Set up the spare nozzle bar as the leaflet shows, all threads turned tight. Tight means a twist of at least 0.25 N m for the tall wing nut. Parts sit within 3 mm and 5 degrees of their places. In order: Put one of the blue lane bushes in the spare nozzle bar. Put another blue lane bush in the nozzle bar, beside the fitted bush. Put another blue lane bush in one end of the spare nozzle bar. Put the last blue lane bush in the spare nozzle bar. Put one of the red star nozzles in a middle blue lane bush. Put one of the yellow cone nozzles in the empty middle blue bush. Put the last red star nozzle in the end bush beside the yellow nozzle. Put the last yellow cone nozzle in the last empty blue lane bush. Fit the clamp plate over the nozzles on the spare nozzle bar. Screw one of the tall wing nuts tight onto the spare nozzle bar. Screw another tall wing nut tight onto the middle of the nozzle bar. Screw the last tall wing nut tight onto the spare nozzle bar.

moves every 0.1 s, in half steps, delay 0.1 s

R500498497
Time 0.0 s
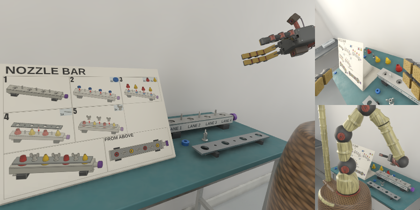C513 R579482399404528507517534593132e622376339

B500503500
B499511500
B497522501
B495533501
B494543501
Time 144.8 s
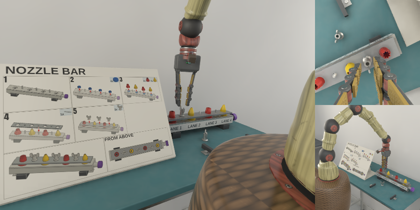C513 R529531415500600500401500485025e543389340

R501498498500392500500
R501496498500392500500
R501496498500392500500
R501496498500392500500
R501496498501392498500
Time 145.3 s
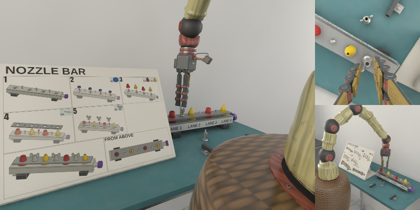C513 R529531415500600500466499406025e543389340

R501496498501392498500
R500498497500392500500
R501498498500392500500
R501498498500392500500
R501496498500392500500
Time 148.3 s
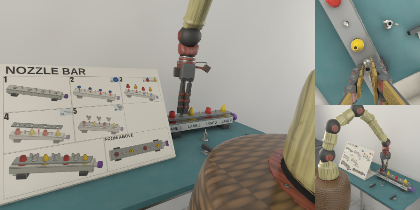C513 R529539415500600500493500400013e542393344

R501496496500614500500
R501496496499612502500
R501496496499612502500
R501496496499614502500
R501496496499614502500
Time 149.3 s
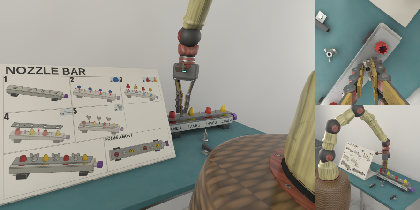C513 R529539415500600500414500551013e542393344

R500496497502614501500
R500496497502614501500
R500496497500612500500
R500496497500604500500
R500496497502570501500
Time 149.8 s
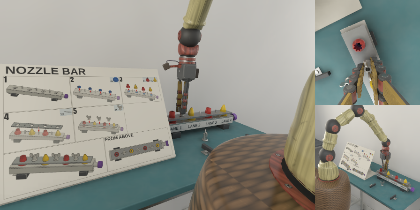C513 R529539415500600499507501600013e542393344

hold
R501498496
hold
R501498496501504498510
hold
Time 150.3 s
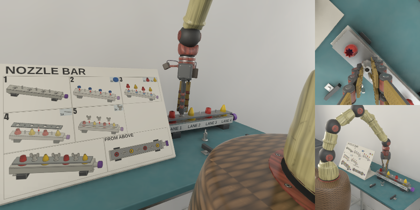C513 R529539415500600499527501596015e542393344

hold
hold
hold
hold
R501492498
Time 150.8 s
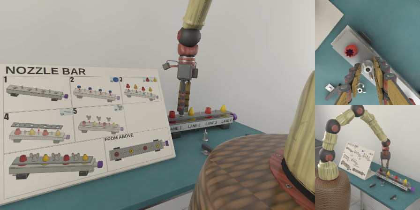C513 R529539415500600500529500596025e542393344

R501470498
R498444499
R479424501
R452422503
R421444506
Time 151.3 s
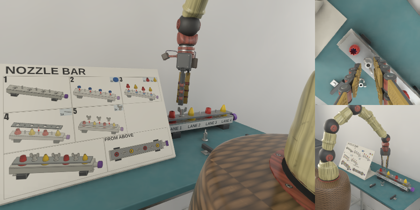C513 R526527415500600500529500596025e542389339

R399472509
R388494506499498502500
R388500503
R391506495500498503500
R393514487
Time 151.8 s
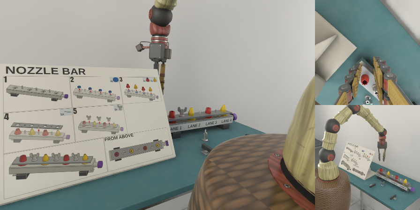C513 R499523417501600500528500596025e531389339

R394522482500498503500
R395528481500496503500
R398532478
R399534476500496500500
R399534476502496501500
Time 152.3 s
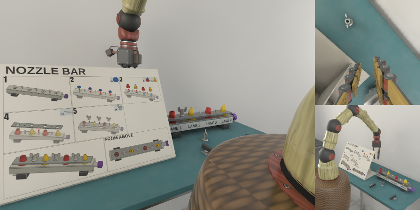C513 R471530412501600500526500597025e517396341

R402538476500496503500
R407542475500496503500
R418548478500496503500
R443552485
R473548492500498503500
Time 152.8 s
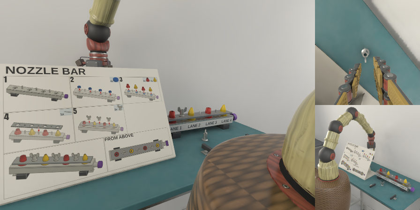C513 R446542407501600500522500598025e501407343

R495528496
R501506498
hold
hold
hold
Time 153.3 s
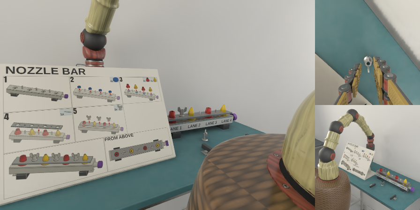C513 R444547406500600500521500598025e497411344

hold
R504496501
hold
hold
hold
R506520499
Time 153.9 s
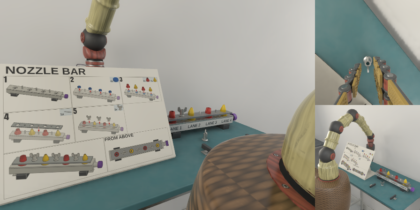C513 R444547407500600500521500598025e498411344

R510542497500498500500
R510556497
R506550499
R504530498
R505508497
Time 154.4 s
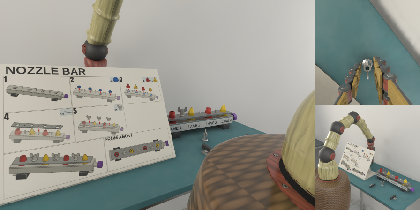C513 R445558407500600500521500598025e496417347

hold
hold
hold
hold
R501498498500500500483
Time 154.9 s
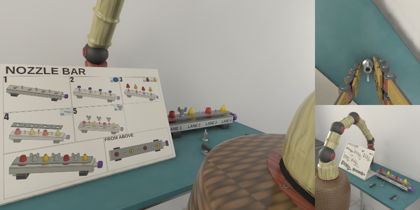C513 R445559406500600500521500598025e495418348

hold
R503496500
hold
hold
hold
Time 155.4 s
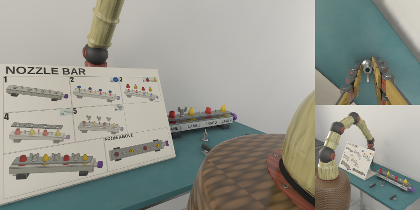C513 R445559407500600500521500598017e495418348

hold
hold
hold
hold
R504482498
R507454501500498500500
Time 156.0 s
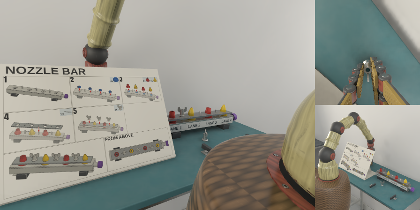C513 R445559407500600500521500598013e495418348

R525434507500490500500
R557434515500474500500
R579444522500464500500
R587454526500460500500
R586462527498460499500
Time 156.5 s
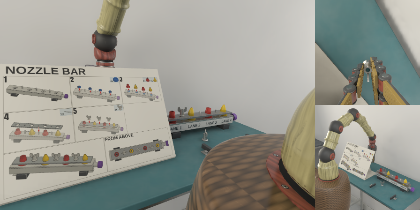C513 R455546409499600501505499600013e504408345

R586466527500460497500
R585466524500460497500
R588466521501460498500
R588466521500460500500
R586466520500460500500
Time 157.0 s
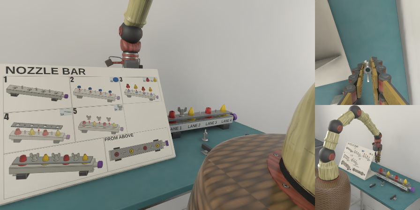C513 R477538416500600500469500595013e517400346

R588470518500460497500
R588470518500460497500
R587472516500460497500
R587472516501460498500
R587474513500458500500
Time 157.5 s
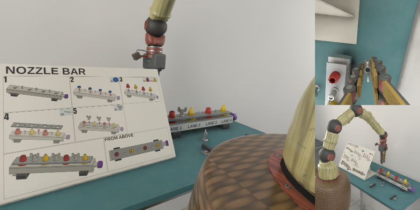C513 R499531421500600500437500578013e529395345

R589474510500458500500
R589476510501460498500
R589478507500460497500
R587478506500460497500
R587480506500460497500
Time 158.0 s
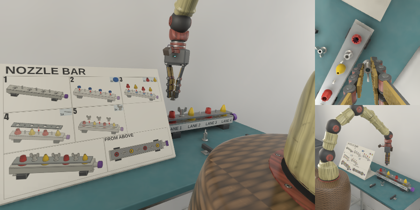C513 R522525424499600500413499550013e540391343

R587484503501460498500
R584486503500460500500
R576492501500460500500
R566500501500460497500
R547510499500464497500
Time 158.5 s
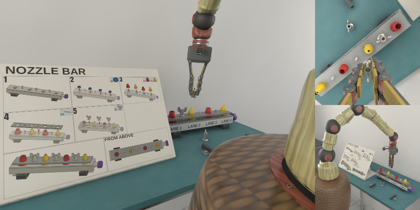C513 R544522426499600500401499515013e550389342

R526516500501472498500
R510516497501458498500
R501508496501424498500
R498502496500396500500
R500500497500386500500
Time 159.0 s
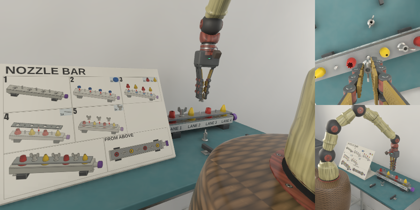C513 R551526426500600500407500463013e553390344

R500500497500386500500
R500500497501386498500
R500500497501410498500
R500498497500454500500
hold
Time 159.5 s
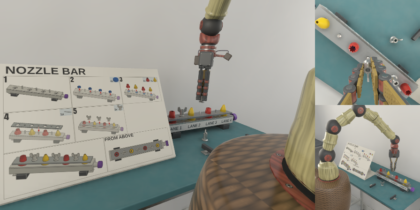C513 R551527426500600500472500404013e553391344

R498496499500498500500
hold
R500506497
R498520499
R498532499
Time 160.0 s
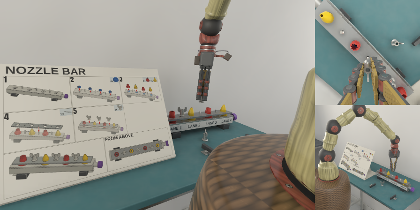C513 R551528426500600500474500403013e552392346

R498534499
R500528497
R500520497
R500514497
R500510497
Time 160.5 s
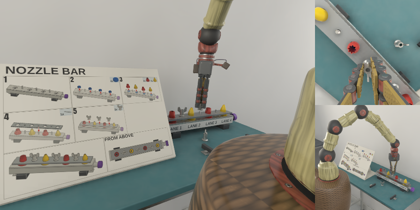C513 R551536426500600500474500403013e552395349

R500508497
R500508497
R500512497
R500510497
R500504497
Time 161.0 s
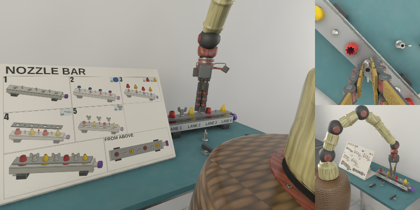C513 R551539426500600500474500403013e552397350

hold
hold
R498504499500516500500
R498504499500536500500
R501504498502568501500
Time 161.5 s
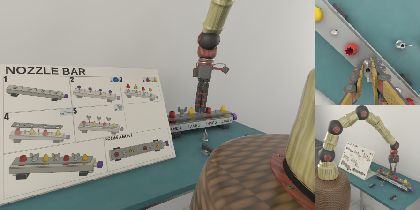C513 R551539426500600500470500405013e552397351

R501504498502596501500
R501504498502612501500
R500504497500616500500
R500502497500616500500
R500502497502616501500
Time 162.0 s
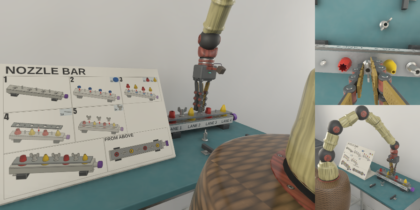C513 R551539426500600500410500457013e552397351

R500502497502616501500
R500502497502616501500
R498502499500616500500
R498502499502616501500
R498502499502616501500
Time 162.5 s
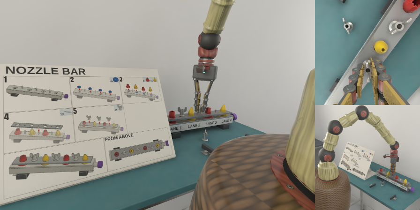C513 R551539426500600500416500555013e552397351

R498502499502616501500
R498502499502618501500
R498502499502618501500
R498502499502616501500
R498502499502616501500
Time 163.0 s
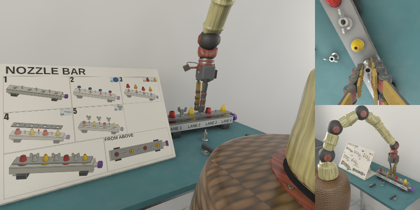C513 R551539425500600500505500600013e552397351

R498502499502616501500
R498502499502616501500
R498502499502616501500
R498502499502608501500
R498502499500570500500
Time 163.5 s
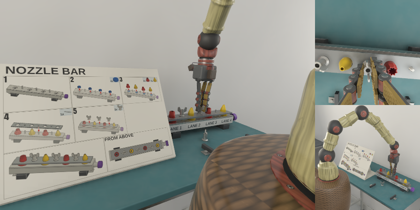C513 R551539425500600500588500547013e552397350

R500502500500528500500
hold
hold
R498502499500500500512
hold
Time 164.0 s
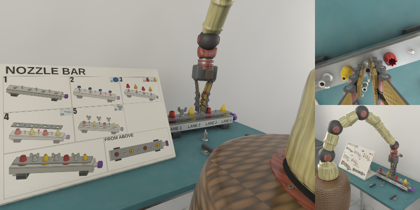C513 R551539425500600500598500518013e552397351

hold
hold
hold
R501494496
R502474497502492501500
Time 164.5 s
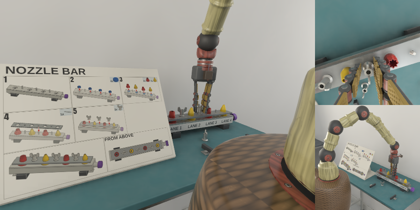C513 R550540426500600500598500518025e552397351

R502442497502478501500
R501434498500452500500
R500462497500422500500
R498490499498400499500
R499498502498394499500
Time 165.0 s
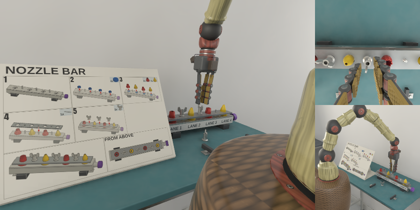C513 R551531425500600500576500565025e552393346

R500498500500392500500
R501496496500392500500
R501496496500392500500
R500496497500392500500
R500498497500392500500
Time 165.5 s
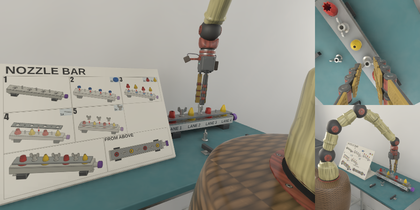C513 R551531426500600500499500600025e552393346

R500496497500392500500
R500496500500392500500
R501496498500392500500
R500498497501394498500
R500496497501394498500
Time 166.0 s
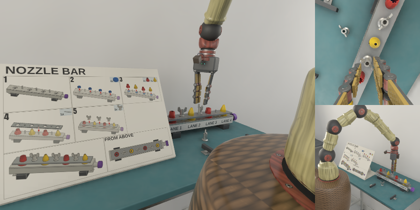C513 R551531426500600500417500556025e553393346

R500496497500392500500
R500496497500392500500
R500498497500392500500
R498496499501392498500
R498496499501392498500
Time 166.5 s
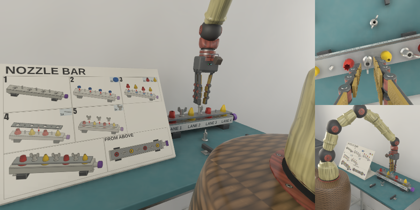C513 R551531426500600500411500454025e552393346

R500496497498392499500
R500498497498392499500
R501498498500392500500
R500496497500392500500
R500496497500392500500
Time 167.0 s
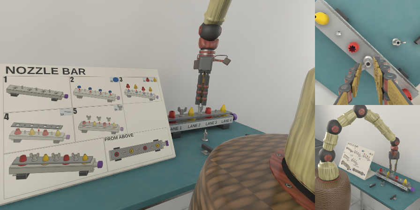C513 R551531426500600500479500402025e552393347

R500496497501392498500
R500498497501392498500
R500496497500392500500
R500496497500394500500
R500496497500394500500
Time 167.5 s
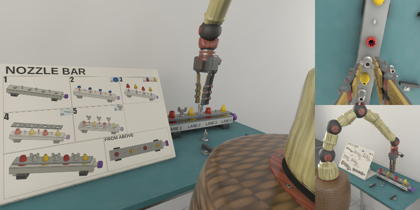C513 R551531426500600500569500428025e552393346

R500496497500392500500
R498506499500414500500
R500526497500456500500
R500538497
R500532497
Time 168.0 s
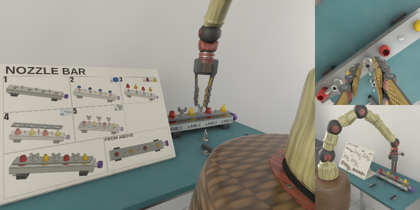C513 R551535426500600500599500487025e552394348

R500518497
R501506496
hold
hold
hold
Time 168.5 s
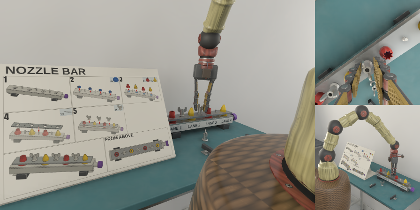C513 R551539426500600500599500487025e552397350

hold
hold
R497496498
hold
R498496496
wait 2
R500496497500502500483
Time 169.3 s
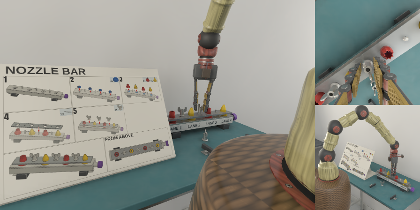C513 R551539426500600500599500487025e552396350

R498498499500508500500
R498498499500518500500
R500496497500532500500
R500496497500564500500
R500496497502594501500
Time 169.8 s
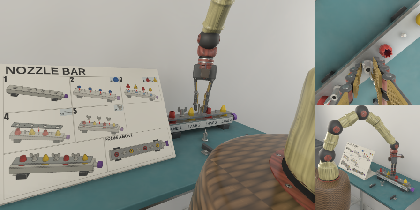C513 R551539426500600499597500474020e552397350

R498496499503612500500
R500496497500616500500
R500496497500616500500
R500496497500616500500
R500496497500616500500
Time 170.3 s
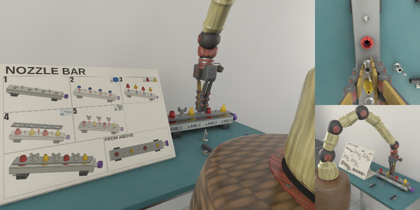C513 R551539426500600500535500406013e552396350

R498496496499616502500
R498496496499616502500
R498496496502616501500
R498496496502616501500
R498496496500616503500
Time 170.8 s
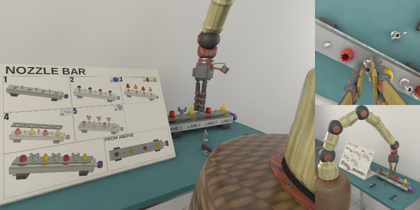C513 R551539426500600500436500423013e552397350

R498496496499616502500
R498496496499614502500
R497496498502614501500
R497496498502616501500
R497496498502616501500
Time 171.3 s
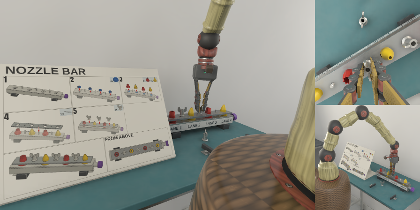C513 R551539426501600500403501526013e552397350

R497496498502616501500
R497496498502616501500
R497496498502616501500
R497496498502616501500
R497496498503616502500
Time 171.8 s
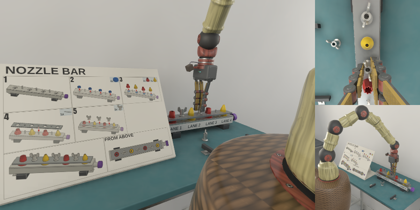C513 R551539425501600499474501596013e552397350

R497496498502616501500
R497496498502616501500
R498496499502616501500
R498496499503616500500
R498496499503616500500
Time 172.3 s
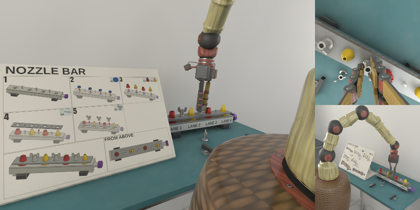C513 R551539425500600499570501571013e552397350

R498496499500608500500
R498496499500570500500
hold
hold
hold
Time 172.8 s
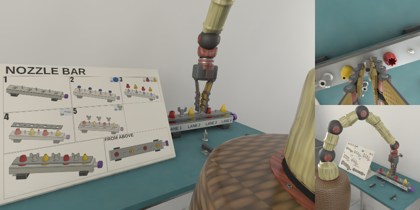C513 R551539425500600500599500517013e552397350

R498496499500500500512
hold
hold
hold
hold
hold
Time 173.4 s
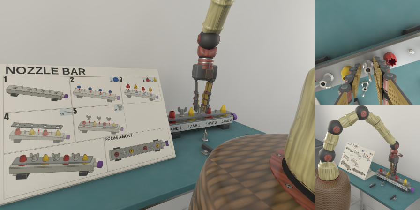C513 R550539426500600499599500517025e552397350

R501480496501492498500
R500452497501478498500
R500444497502452501500
R500466497500424500500
R500492497498404499500
